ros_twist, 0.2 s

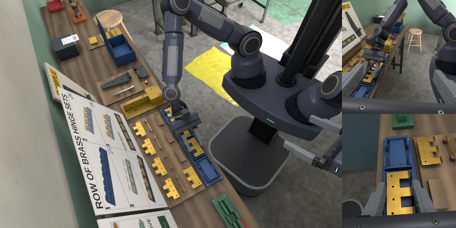R 500 -86 38, 23 73 -64, 95 -30 0, 40. L 383 174 301, -8 -95 -29, -99 9 -4, 110. Base. Camera 809 158 824, -37 -44 -82, -71 71 -6

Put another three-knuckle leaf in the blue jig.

right_twist: {linear: {x: -0.001, y: -0.001, z: -0.045}, angular: {x: 0.06, y: -0.01, z: 0.00}}
right_gripper: {position: 0.036}
left_twist: {linear: {x: 0.000, y: 0.000, z: 0.000}, angular: {x: 0.00, y: 0.00, z: 0.00}}
left_gripper: {position: 0.110}
cmd_vel: {linear: {x: 0.000, y: 0.000}, angular: {z: 0.00}}
